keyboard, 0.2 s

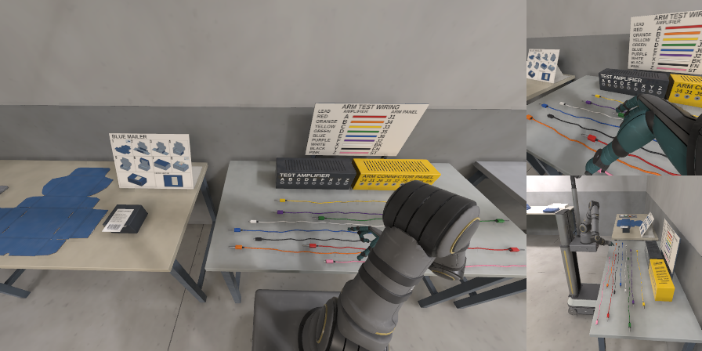R 306 588 283, -71 71 2, 2 0 100, 61, tips 13 -11 103, 13 89 104, 5 37 62. Base. Camera 761, 0 70 72, 100 0 0

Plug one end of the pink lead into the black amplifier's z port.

> f29 x11 thumb 0 9 1 index 0 -8 0
